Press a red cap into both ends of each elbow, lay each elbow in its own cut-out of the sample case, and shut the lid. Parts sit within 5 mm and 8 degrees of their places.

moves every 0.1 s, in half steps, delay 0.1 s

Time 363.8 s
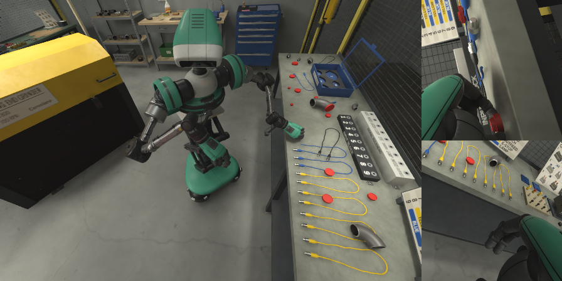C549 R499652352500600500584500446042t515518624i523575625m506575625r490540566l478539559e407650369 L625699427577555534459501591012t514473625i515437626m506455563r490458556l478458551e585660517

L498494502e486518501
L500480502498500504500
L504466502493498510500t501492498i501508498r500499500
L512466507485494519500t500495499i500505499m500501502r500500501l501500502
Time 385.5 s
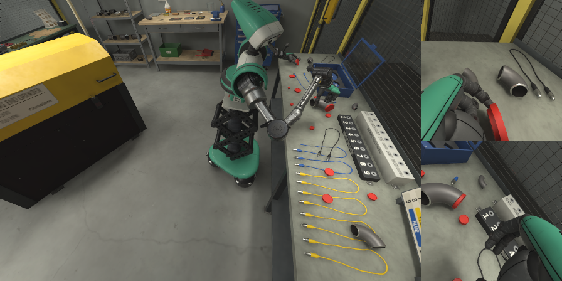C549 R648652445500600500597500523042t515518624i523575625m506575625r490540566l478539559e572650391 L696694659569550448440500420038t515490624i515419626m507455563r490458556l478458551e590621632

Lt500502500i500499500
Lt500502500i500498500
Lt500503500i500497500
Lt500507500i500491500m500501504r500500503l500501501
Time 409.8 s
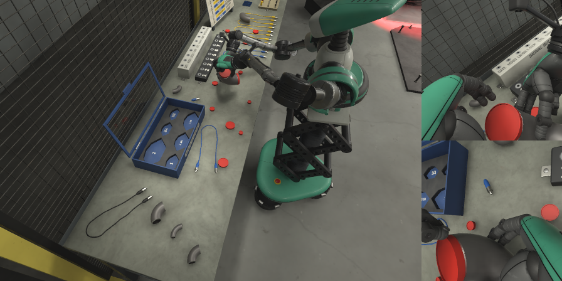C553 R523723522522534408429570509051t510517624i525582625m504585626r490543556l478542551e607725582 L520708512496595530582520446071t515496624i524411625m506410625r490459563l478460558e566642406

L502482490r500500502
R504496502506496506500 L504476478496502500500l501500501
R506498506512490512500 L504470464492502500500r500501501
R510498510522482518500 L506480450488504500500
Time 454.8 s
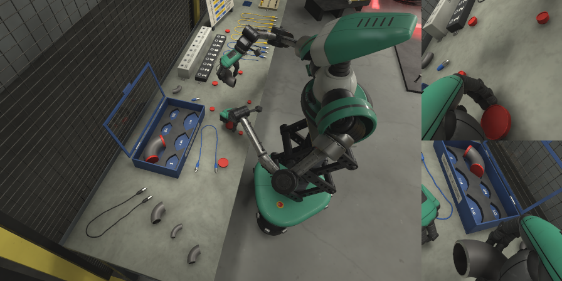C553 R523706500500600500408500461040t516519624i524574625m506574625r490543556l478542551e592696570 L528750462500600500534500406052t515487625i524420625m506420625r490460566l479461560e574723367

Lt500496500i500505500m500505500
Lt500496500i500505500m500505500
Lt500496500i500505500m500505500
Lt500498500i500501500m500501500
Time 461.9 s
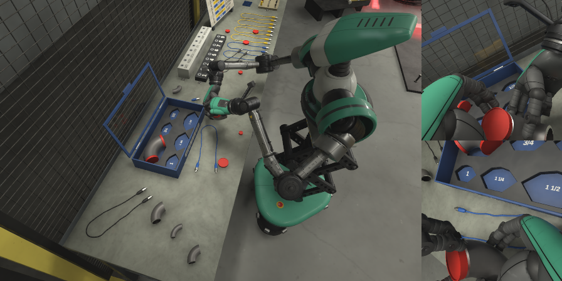C553 R509720453544533417428569489040t515520624i523574625m505575625r490543556l478542551e574717539 L509709445487593533592524469045t516485624i524425626m506424625r490457556l478458551e573717360

Rt503538487i499479494 Lt500502500i500497500m500497500
Lt500505500i500493500m500494500r500502504l500501503
hold
Lt500502500r500502507l501502506
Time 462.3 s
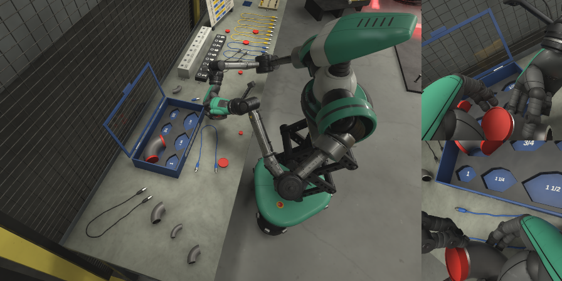C553 R509720453544533417428569489040t513519624i524574625m506575625r490543556l478542551e574717539 L509709445487593533592524469055t516489624i524419626m506419625r490459559l478459553e573717360

Ll501500504
Lr500500504l500500503
Lr500500502l500500502
L502496500r500500502
Rt506538487 L502490498
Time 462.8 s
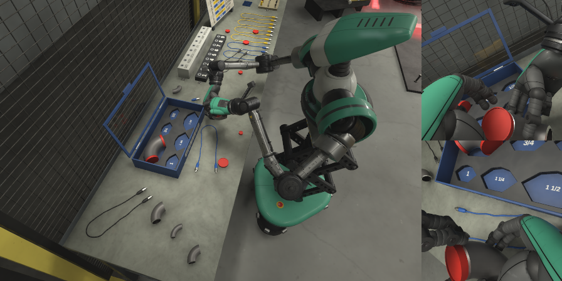C553 R509720453544533417428569489040t513519624i524574625m506575625r490543556l478542551e574717539 L509709445487593534592525469057t515489624i524418626m506418625r490459564l478460558e573717360

L496480496r500500501l501500501
L486472498
L476476504l500501501
L470490512
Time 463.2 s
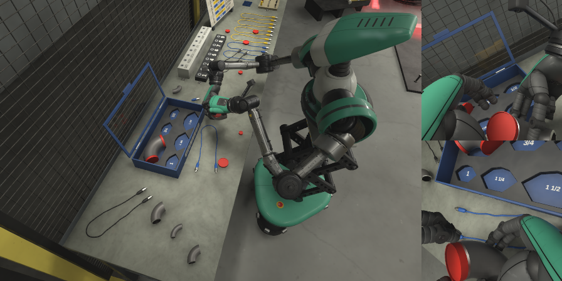C553 R509720453544533417428569489040t514519624i524574625m506575625r490543556l478542551e574717539 L507705445487593534592525469057t515489624i524418626m506418625r490459566l479460559e572715361

L474504514
L484514512
L494522510t499499500
L498530510t499497500
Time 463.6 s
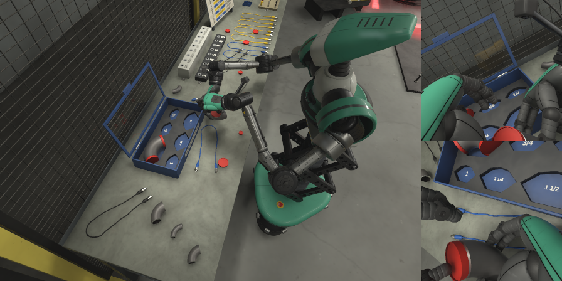C553 R509721453544533417428569490040t514520624i524575625m505576625r490543556l478542551e574717539 L502705447487593534592524469060t515492624i524418626m506418625r490459566l478461560e569715364

Rt506536487i497477494 L500532510t500495500
Rt506536486i498478494m500478493 L500528510t500493501
L500524508500500502500t501492501
Lt501491501
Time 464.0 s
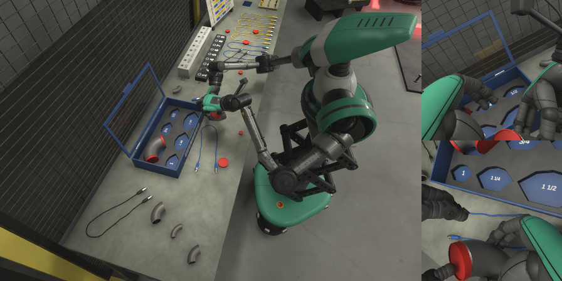C553 R509722454544534417429569491040t510524623i524578625m504580625r490543556l478542551e574717539 L502708449488593533592523468062t514494624i524418626m506418625r490459566l478461560e569716365

L500514502t501490500
L500506500t501489500
L502494494t501489500e504494490
L504480490t501490500
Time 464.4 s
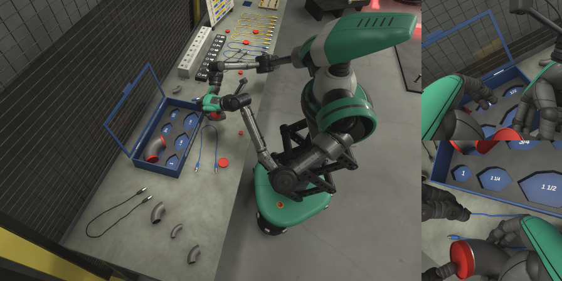C553 R509722454544534417428569490039t511525623i524578625m504580626r490543556l478542551e574717539 L502707448488594533592523468058t515491624i524418626m506418625r490459566l478461560e569714365

L504472488t501491500
L504474490t500496500
Rt505535486i497477495m501478493 L504482494t500504500
Lt499507500
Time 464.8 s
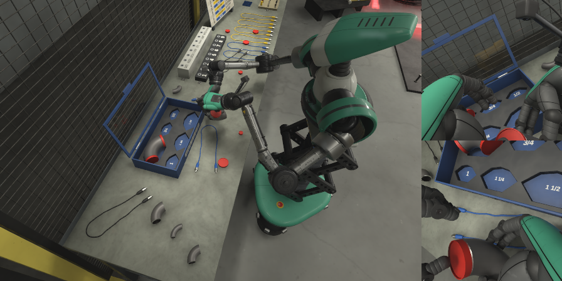C553 R509720453544533417428569489039t513523623i525577625m504578626r490543556l478542551e574717539 L502703446487593533592524468049t516482624i524418626m506418625r490459566l478461560e568713364

L502496500
hold
hold
hold
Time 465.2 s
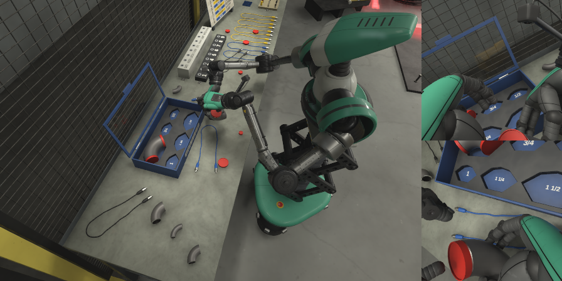C553 R509720453544533417428569489039t512523623i525577625m505579626r490543556l478542551e574717539 L502702446487593533592525468056t515488624i524418626m506418625r490459566l478461560e568712363

R504494510506496506500 L504492494500504500500t500502500i500499500m500499500
R508488522512492514500 L508488484498508500500
R512480540520486524500 L512492468492520502500t500501500
R516476552528478532500 L518506456488534502500
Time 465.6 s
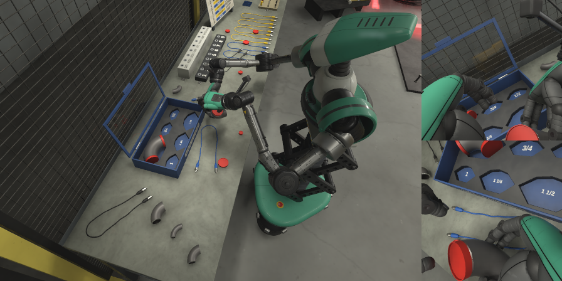C553 R510719458545544423422562490039t512523623i526577625m505578626r490543556l478542551e574715542 L504701443488594532589524461058t515490624i524417626m506417625r490459566l478461560e569711361

R518474558532476538500 L520522448486542502500
R520474558532474538500 L522534444484546502500
R520474560532474538500 L522540442484548502500
R520474560534474538500 L522540444484548502500
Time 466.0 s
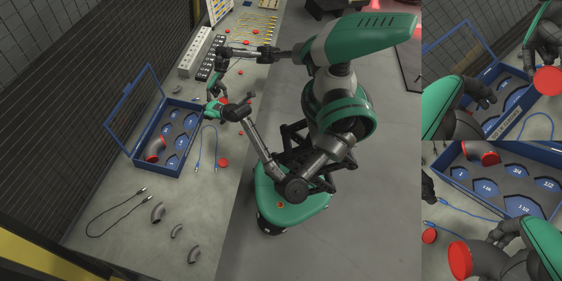C553 R514715469543569442411544488039t512523623i526576625m505578626r490543556l478542551e575709548 L508706432495597525573521435058t515490624i524417626m506417625r490459566l478461560e574711354

R522474558534474538500 L522540446484548502500
R522474558532474538500 L522540446484548502500
R522476558532474538500 L522540444484550502500
R524476558532476538500 L522540444484550502500
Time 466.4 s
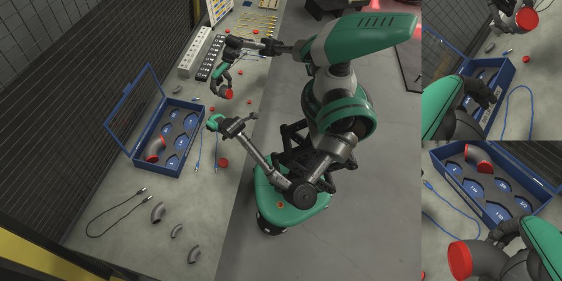C553 R518711485525593473405519477039t512523623i526576625m505578626r490543556l478542551e580702559 L513716419500599513541512410058t515490624i524417626m506417625r490459566l478461560e580710347

R524476558532476536500 L522540446484548502500
R524478554530476534500 L522538450484544502500
R518484542524482526500 L518528460486534502500
R512490528516488518500 L512518474490524502500
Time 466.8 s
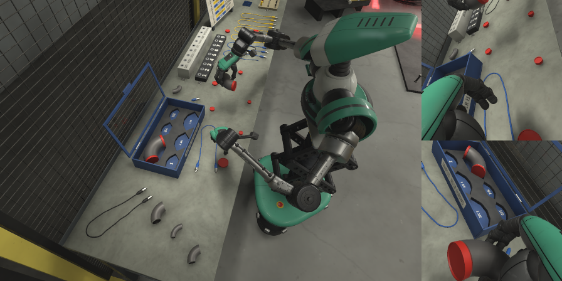C553 R522707497504600496407502464039t512522623i526576625m505578626r490543556l478542551e589697567 L517724408500600502511502401058t515490624i524417626m506417625r490459566l478461560e582709345

R506494514508494510500 L506510486
R502496504t504536486i496479495
R500496500500500498500
hold
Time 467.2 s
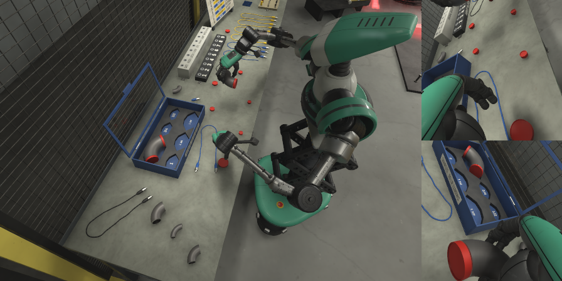C553 R523706499500600500408500461040t512522623i525576625m505578626r490543556l478542551e591697569 L518725406500600500506500400058t515490624i524417626m506417625r490459566l478461560e583709345

hold
L500516500
L500536500
L500560500
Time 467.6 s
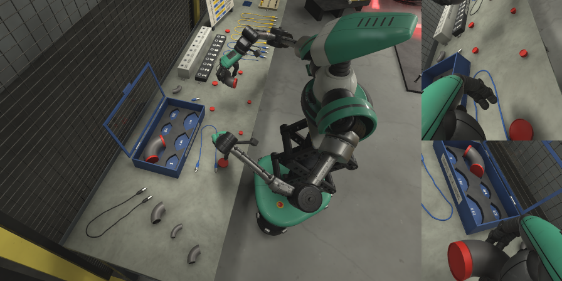C553 R523706499500600500408500461040t512522623i525576625m505578626r490543556l478542551e591697569 L518728406500600500506500400058t515490624i524417626m506417625r490459566l478461560e583710345

L500574500
L500574500
L500566500
L500556500
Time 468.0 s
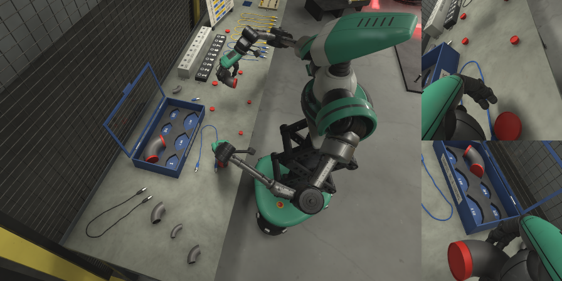C553 R523706499501600500408500461040t512522623i525576625m505578626r490543556l478542551e591697569 L517744406500600500506500400058t515490624i524417626m506417625r490459566l478461560e587715345

L500544500
L502532500
L500520500
hold
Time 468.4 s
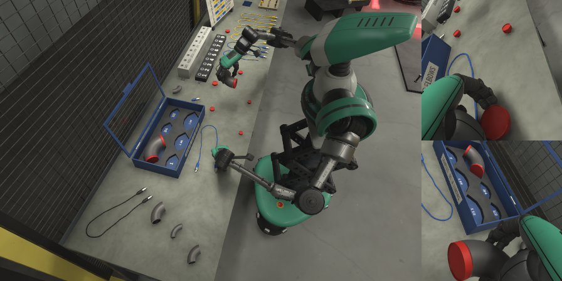C553 R523706499501600500408500461040t512522623i525576625m505578626r490543556l478542551e591697569 L517752406500600500506500400058t515490624i524417626m506417625r490459566l478461560e589717346

L502502498
Lm500499500
hold
R500498498502500502500 Lt500497500i500503500m500503500
